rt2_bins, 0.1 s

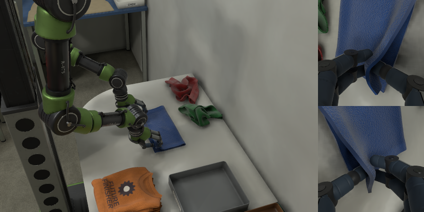R 373 -106 35, 67 7 -74, 74 -17 65, 0, tips 0 -8 142, 12 7 144, -12 7 144. L 364 99 37, 67 -7 -74, -74 -17 -65, 0, tips 0 4 140, 12 -6 144, -12 -6 144. Base. Camera 61 -1103 1152, 23 72 -65, 95 -30 0

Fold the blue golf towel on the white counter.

0 129 128 127 128 128 128 255 128 128 128 128 128 128 128 128 128 129 128 128 128 128 128 255 128 128 128 128 128 128 128 128 128 128 128 128
